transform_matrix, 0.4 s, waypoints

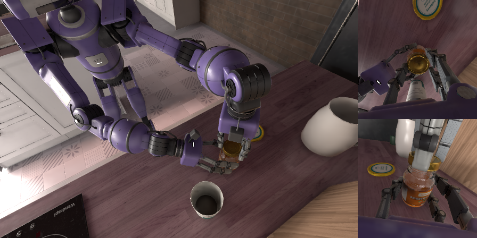R 737 368 45, 43 86 -27, 89 -45 0, 70. L 737 371 127, 0 0 -100, 63 77 0, 54. Camera 959 168 616, -62 13 -77, 34 93 -11
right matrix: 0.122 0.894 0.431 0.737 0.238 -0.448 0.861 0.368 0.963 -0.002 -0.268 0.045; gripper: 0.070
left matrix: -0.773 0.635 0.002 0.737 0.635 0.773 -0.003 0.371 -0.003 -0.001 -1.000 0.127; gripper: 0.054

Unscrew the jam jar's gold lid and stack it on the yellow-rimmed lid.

right gripper: 0.103
left matrix: -0.771 0.636 0.001 0.737 0.636 0.771 -0.002 0.372 -0.002 -0.001 -1.000 0.142; gripper: 0.052
